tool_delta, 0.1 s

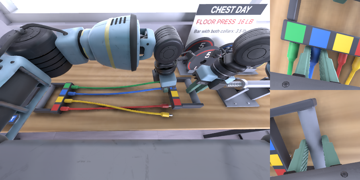R 253 335 212, -19 98 1, 98 19 1, 26. L 135 336 228, 26 97 1, 2 0 -100, 17. Base. Head 0 57. Camera 389, 0 84 54, 100 0 0

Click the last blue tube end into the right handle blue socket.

R500500499501500500475 L501501500500500500515 B500500500 E500500
